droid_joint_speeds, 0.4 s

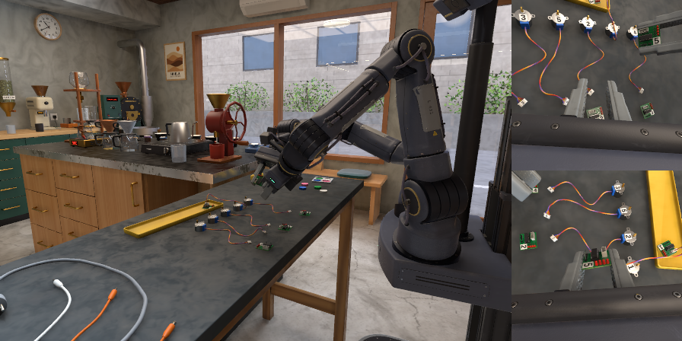R joints 7 64 66 82 119 -46 -25, 535 150 101, 20 68 -70, 98 -11 17, 31. L joints -56 27 -95 118 70 58 92, 458 267 112, 59 -41 -70, -28 -91 30, 24. Torso joints 429. Camera 148 1040 349, 40 -89 -21, -91 -41 0

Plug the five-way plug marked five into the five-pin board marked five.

[0.00, 0.00, 0.00, 0.00, 0.00, 0.00, 0.00, 0.81, -0.43, -0.01, -0.20, 0.50, 0.90, -0.63, -0.42, 0.78, 0.000]
